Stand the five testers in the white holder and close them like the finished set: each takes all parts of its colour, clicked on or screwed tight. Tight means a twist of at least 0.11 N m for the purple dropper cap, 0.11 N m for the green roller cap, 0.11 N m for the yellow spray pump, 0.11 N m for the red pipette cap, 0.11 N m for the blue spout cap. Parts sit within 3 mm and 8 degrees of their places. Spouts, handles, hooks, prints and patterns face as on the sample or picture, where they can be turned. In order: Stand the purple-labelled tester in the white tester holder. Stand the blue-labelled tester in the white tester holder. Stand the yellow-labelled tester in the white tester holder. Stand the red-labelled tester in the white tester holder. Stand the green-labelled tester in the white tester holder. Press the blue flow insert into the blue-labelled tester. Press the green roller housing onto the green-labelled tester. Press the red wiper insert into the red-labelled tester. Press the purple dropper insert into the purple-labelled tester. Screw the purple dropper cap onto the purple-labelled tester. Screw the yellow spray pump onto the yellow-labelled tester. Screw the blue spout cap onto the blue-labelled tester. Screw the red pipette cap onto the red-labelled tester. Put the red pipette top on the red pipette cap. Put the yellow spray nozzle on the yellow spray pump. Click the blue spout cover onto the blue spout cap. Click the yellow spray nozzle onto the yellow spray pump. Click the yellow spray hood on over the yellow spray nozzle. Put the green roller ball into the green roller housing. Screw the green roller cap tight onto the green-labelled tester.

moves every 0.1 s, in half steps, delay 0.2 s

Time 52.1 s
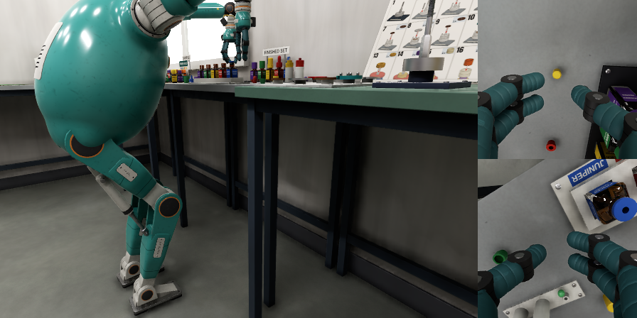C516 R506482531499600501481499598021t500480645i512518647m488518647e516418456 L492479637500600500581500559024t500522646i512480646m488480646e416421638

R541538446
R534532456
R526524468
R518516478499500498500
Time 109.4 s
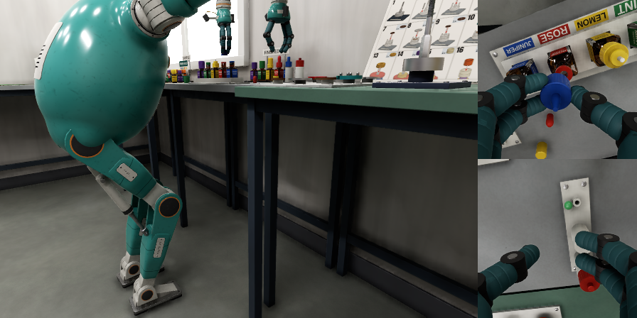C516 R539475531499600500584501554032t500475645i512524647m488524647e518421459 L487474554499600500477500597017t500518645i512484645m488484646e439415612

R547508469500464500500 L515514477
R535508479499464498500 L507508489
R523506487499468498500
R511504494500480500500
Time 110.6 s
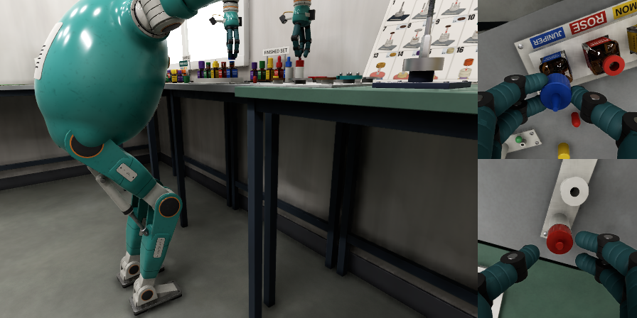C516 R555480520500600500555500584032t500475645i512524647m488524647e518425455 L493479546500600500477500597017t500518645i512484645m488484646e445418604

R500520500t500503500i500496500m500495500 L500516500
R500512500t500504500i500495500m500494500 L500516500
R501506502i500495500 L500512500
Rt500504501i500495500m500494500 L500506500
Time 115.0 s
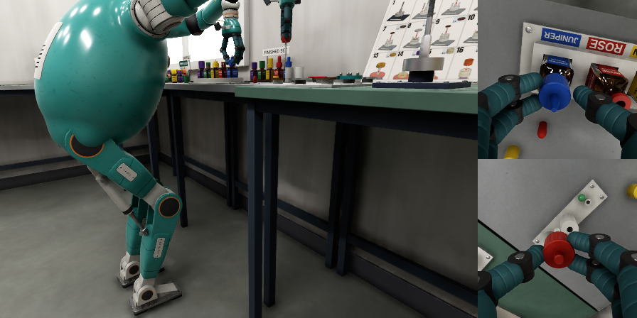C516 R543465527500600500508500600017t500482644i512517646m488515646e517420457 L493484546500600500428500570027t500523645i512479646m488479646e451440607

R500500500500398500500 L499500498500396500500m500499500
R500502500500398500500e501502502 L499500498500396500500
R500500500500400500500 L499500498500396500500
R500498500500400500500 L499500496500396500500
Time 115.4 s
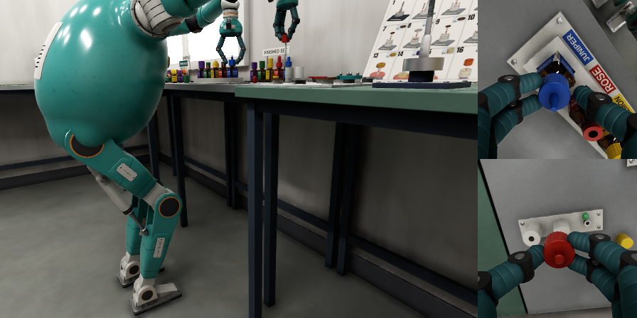C516 R543465527500600500440500580017t500482644i512517646m488515646e518421457 L493484545500600500400500503028t500523645i512479646m488479646e450437607

R500500500500398500500 L500500497500396500500
R500502500500398500500 L500498497500394500500
R500500500500398500500e501502502 L502498499500394500500
R500500500499398498500 L502500499500396500500
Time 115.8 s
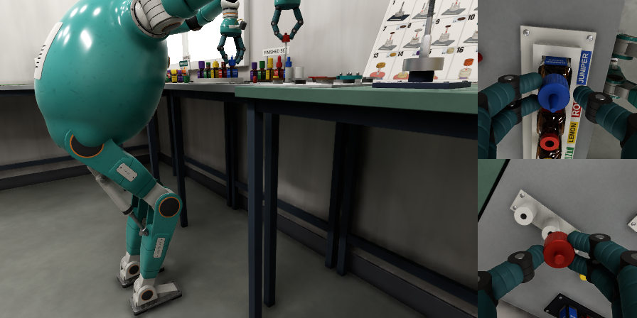C516 R543465527500600500401500516017t500482644i512517646m488515646e518423458 L492484545500600500427500431028t500523645i512478646m488478646e450435606

R500498500500398500500 L502500499500396500500e494480499
R500500500500398500500 L503500500500396500500
R500500500500406500500 L503498500500396500500
R500502500500442500500 L503500500500396500500
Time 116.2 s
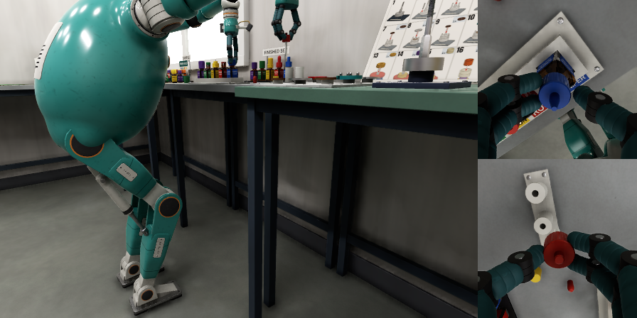C516 R543464527500600500418500443017t500482644i512517646m488515646e519423458 L493484545499600500498500400028t500523645i512478646m488478646e449432606

R500500500500480500500 L503498500500396500500
L500500500500396500500
L500500500500396500500i500499500m500499500
R500500500500500500500 L501500502500396500500t500501500
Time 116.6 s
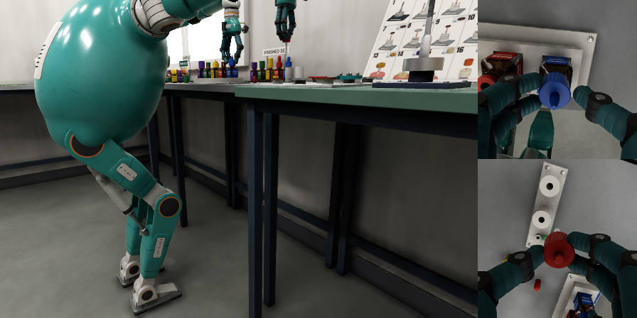C516 R543465527500600500443500418017t500482644i512517646m488515646e519425458 L493484545499600500569500428028t500523645i512478646m488478646e449429605

L501500502500394500500t500497500i500503500m500504500e492474496
L500500503500394500500t500496500
L500498503500404500500m500505500
L500498500500440500500t500496500i500503500m500505500
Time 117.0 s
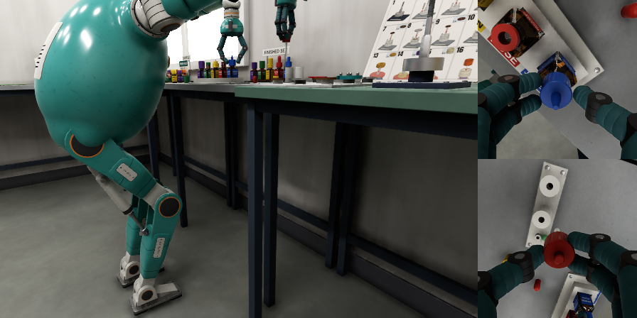C516 R543465527500600500443500418017t500482644i512517646m488515646e519425458 L494484545500600500600500499026t500523645i512479646m488479646e447424605

L500500500500478500500t500501500i500499500m500505500
Lt500493498i500504499m500505498
L500500500500508500500t500480491i500514495m500514494
L500500500500542500500t500469484i500523491m500522490
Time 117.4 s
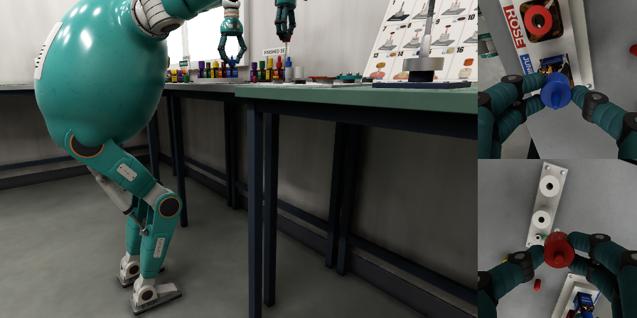C516 R543465527500600500443500418017t500482644i512517646m488515646e519425458 L494484545500600500594500535022t500521646i512480646m488482647e446422604

L500500500500580500500t500476488i500518493m500518492
Rt500532483i500471485 L500500500500598500500t500476489i500520492m500519492
L500500497500600500500t500476489i500521492m500520492
L500502497500600500500t500476488
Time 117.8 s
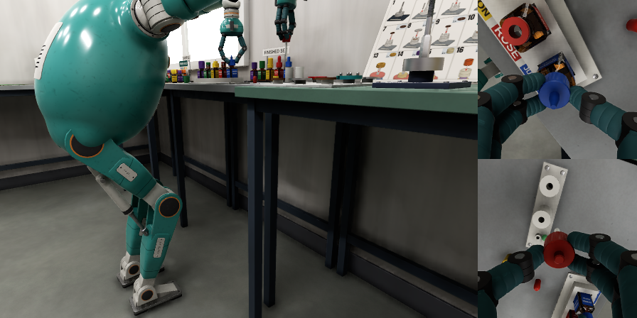C516 R543465527500600500443500418017t500482644i512517646m488515646e519425458 L493484545500600500600500495018t500517644i512481646m488484646e447424605

L499500498499600498500t500475487i500522491m500521491
L499500498499600498500t500474487
L499500498500600500500i500523491
L499502498500602500500t500473486i500523490m500522490
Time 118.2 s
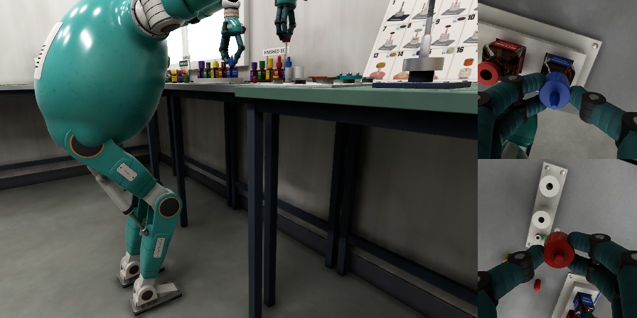C516 R543465527500600500443500418017t500482644i512517646m488515646e519425458 L493484545500600499569500428018t500517644i512482646m488484646e448428605

L499500498500602500500i500524490e501508502
L497500500500600500500t500472485m500523489
L497500500499600498500i500525489
L498502501499600498500t500471484m500524489
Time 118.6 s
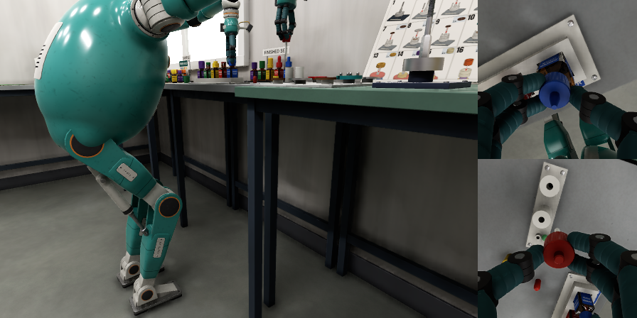C516 R543465527500600500443500418017t500482644i512517646m488515646e519425458 L493484545499600500500500400017t500517644i512482646m488484646e449431605

L498500501500600500500
L497500500501602502500t500470483i500526488m500525489
L498500501500602500500t500469483i500527488
L498502501500600500500t500468482i500527487m500526488
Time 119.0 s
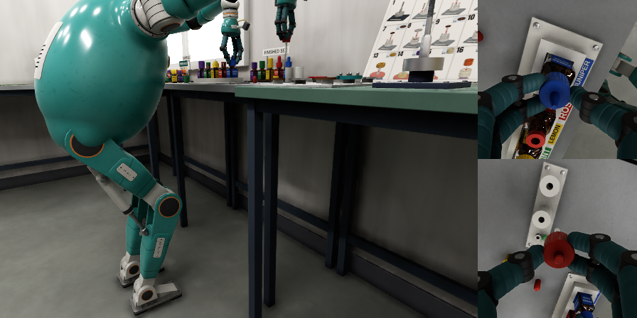C516 R543465527500600500443500418017t500482644i512517646m488515646e519425458 L492484545500600500432500427017t500517644i512482646m488484646e450434606

L498502501500600500500
L498500501498600501500
L498502501500598503500
L501502502501582502500
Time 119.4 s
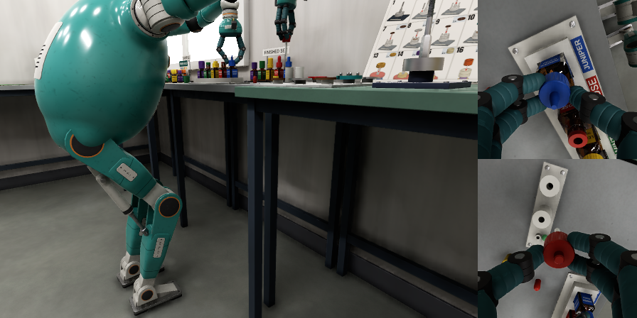C516 R543465527500600500443500418017t500482644i512517646m488515646e519425458 L492484545500600500400500494017t500517644i512482646m488484646e450437607

L500500500500560500500
L498500501500532500500
L497500500500512500500
hold
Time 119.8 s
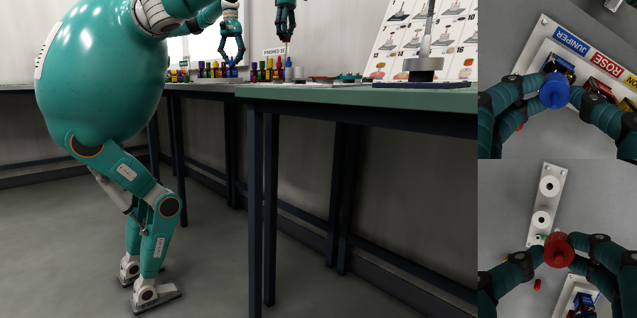C516 R543465527500600500443500418017t500482644i512517646m488515646e519425458 L493484545500600500411500546017t500517644i512482646m488484646e450439607

hold
Rt500530485i500472486m500475488 Lt500483493i500515495m500513495
Rt500529486i500473486m500476488 L499498498t500501500i500501500m500501500
Rt500528487i500474487m500477489 Lt500501500i500499500m500499500
Rt500527487i500475487 Lt500502500i500498500m500497500
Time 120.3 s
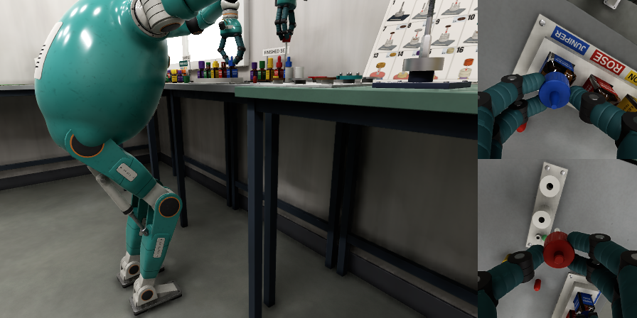C516 R543465527500600500443500418017t500482644i512517646m488515646e519425458 L493484546500600500412500547018t500517644i512481646m488484646e450439607

Rm500478490 Lt500502500i500497500m500496500
Rt500527487i500476488
Lt500502500i500498500
L500498500i500500499
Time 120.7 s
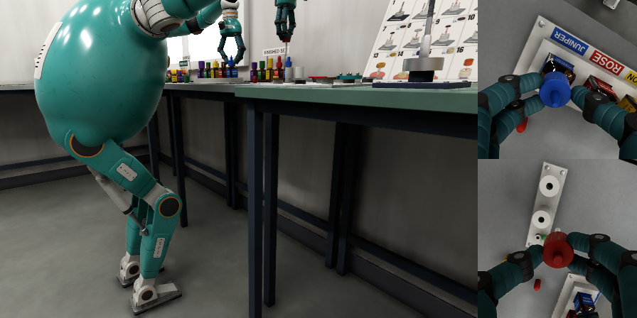C516 R543465527500600500443500418017t500481645i512516646m488515646e519425458 L492484545500600500412500548024t500521645i512478646m488481646e450439607

L500482500i500501500
L500464503t500498500i500503500m500502500e496474498
Re501502502 L500444510500494500500t500497501i500503501e487446500
R498500501500498500500t500527488i500477489m500479491e497494500 L501434523500486500500t500500501i500500501m500499500e482438507
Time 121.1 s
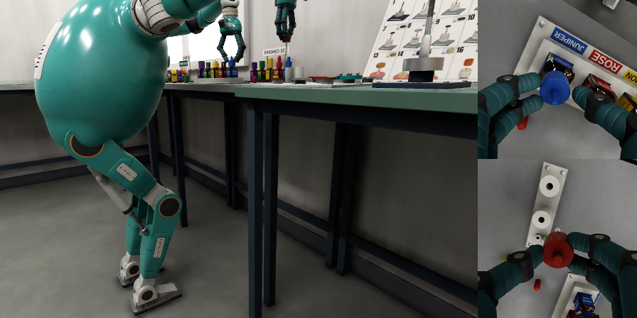C516 R543465527500600500443500418017t500481645i512516646m488515646e519425458 L492481545500600500412500548027t500522645i512478646m488480646e450438606

R486498509500488500500 L500450557500474500500t500494498i500504499m500505499e473458530
R470498517500478500500 L500476591498466501500t500499500i500502500m500501500
R452498530500474500500 L501494608498464501500t500491497i500507498m500507498
R435498538500474500500 L501508608500464500500t500484494i500513496m500512496
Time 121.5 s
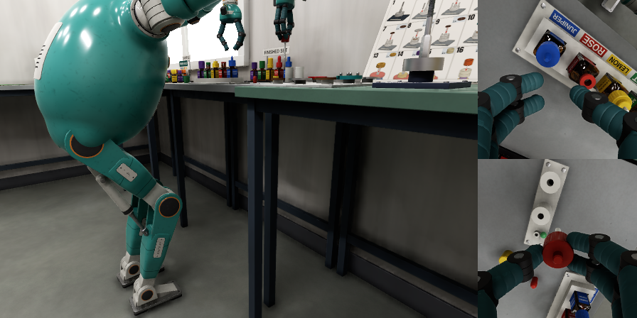C516 R541465528500600500448500415017t500481645i512516646m488515646e519424458 L493470554500600500406500535021t500519645i512480646m488482646e446428609

R420496545500474500500 L500518607501464502500t500502501i500500501m500498501
R413496549500474500500e502484537 L501520605501464502500m500495502
R410496551501474502500e500480541 L503524607500464500500
R408498552500476503500 L501528605502464499500i500496501
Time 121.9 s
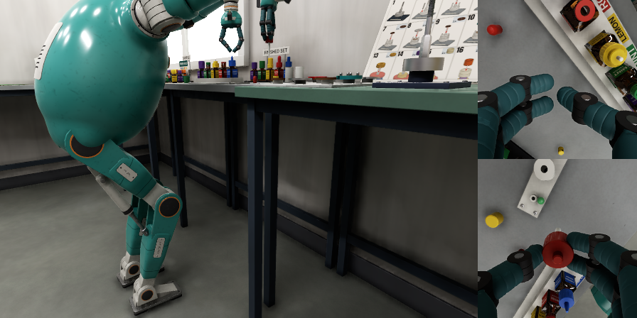C516 R526464537500600500466500406017t500481645i512516646m488515646e520423463 L493472578499600499400499508007t500511643i512487645m488487645e437430623

R408498552500476500500 L500532604502464499500
R410500551500474500500 L502534602500464500500
R413500549501474502500e494484562 L502536602500464500500
R420500545501474502500e490482560 L500538601501464502500
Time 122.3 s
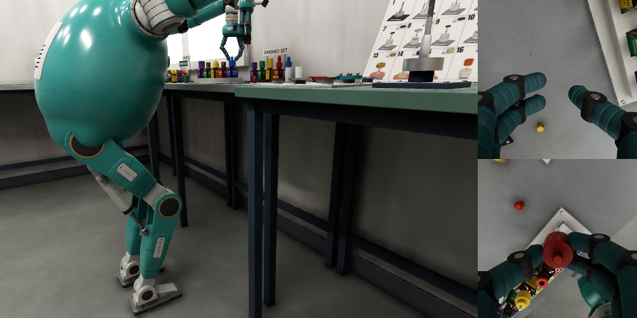C516 R506463548500600500484500401017t500481645i512516646m488515646e520420474 L493479601500600499402500480020t500519645i512482647m488482647e428434634

R433502538498474501500 L501540595501464502500
R446504532500474500500 L502544587502464499500
R461506522501474502500 L502542571502464499500
R473506515501476502500 L501538554500464500500
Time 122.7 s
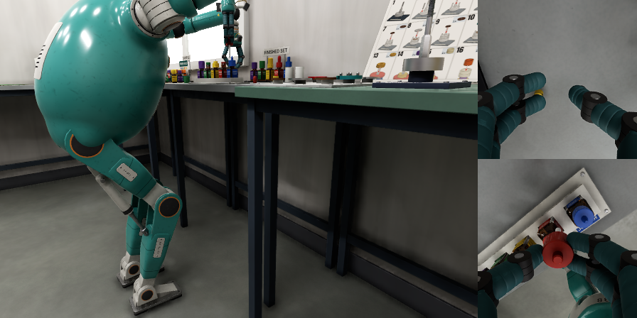C516 R489464557500600500504500400017t500481645i512516646m488515646e518417487 L493487623499600499411499454020t500519645i512481647m488482647e422439640

R488504507501486502500 L501532536500464500500
L501526520502466499500
L501516507502480499500
R500500500500500500500
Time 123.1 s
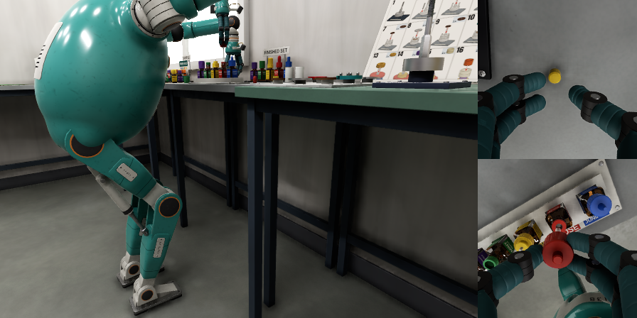C516 R484465560499600501518501402017t500481645i512516646m488515646e518417493 L493495634500600499427499432020t500519645i512481647m488482647e419443642

L500500500
L500500500500500500500
hold
R500504497 L500510497
R501510494 L500522497
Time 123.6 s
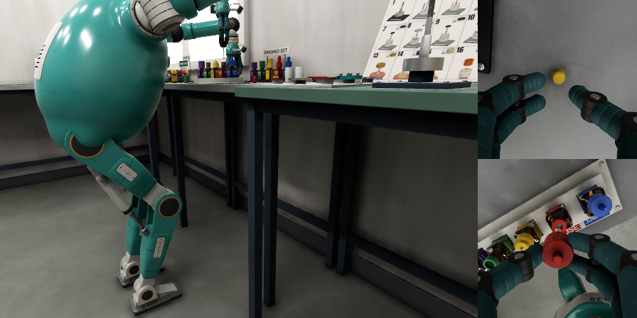C516 R484465560499600501518501402017t500481645i512516646m488515646e518418493 L493497634500600500431500427020t500519645i512481647m488482647e419444643

R500516497 L499526498
R500520500 L500522500t500496500i500505500m500504500
R500528500e503506497 L500514500t500495500i500506500m500505500
R499538498 L500508500t500495500m500505500
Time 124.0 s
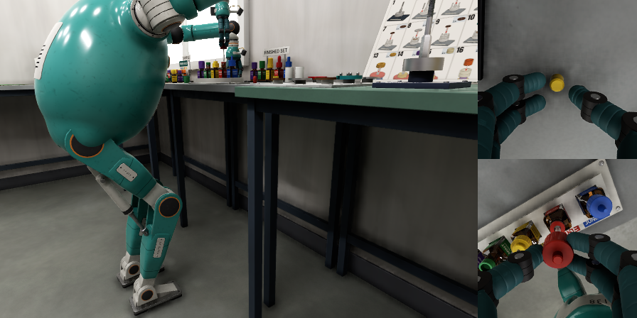C516 R484467559499600501518501402017t500481645i512516646m488515646e518418493 L493501634500600499431500428020t500519645i512481647m488482647e419445643

R499538498 L500502500t500495500i500506500m500505500
R500538500 Lt500495500i500506500m500505500
R501534502 Lt500499500i500503500m500505500
R498532501 Lt500501500i500501499m500505500
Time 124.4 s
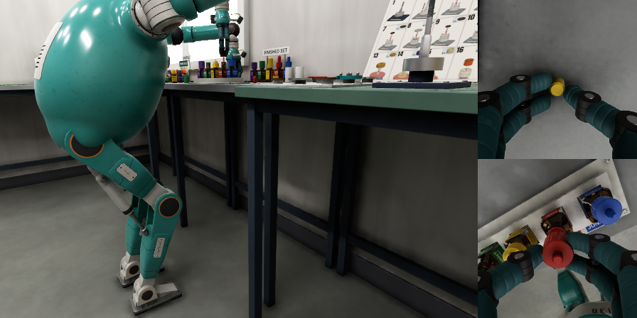C516 R484475559499600501518501402017t500481645i512516646m488515646e519421493 L493502634500600500431500428009t500514646i512487647m488487647e419447643

R500528500 Lm500505500
R500524500 Lt500498499i500503499m500503500
R500514500 Lt500487494i500511496m500507496
Lt500477488i500519492m500514492
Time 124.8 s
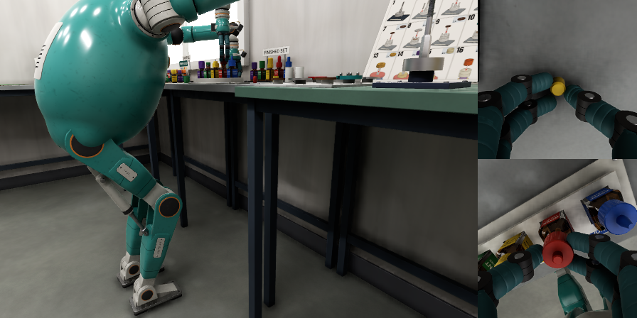C516 R484482559499600501518501402017t500481645i512516646m488515646e521425493 L493502634500600499431500428007t500515646i512488647m488493647e419447643

Lt500471484i500525488m500519489
Lt500475486i500526487m500514492
R500502500500508500500t500530484i500475487m500477489 Lt500480489m500509495
R500502500500546500500t500533482i500473486m500475488e494486499 Lt500487494i500523489m500504498
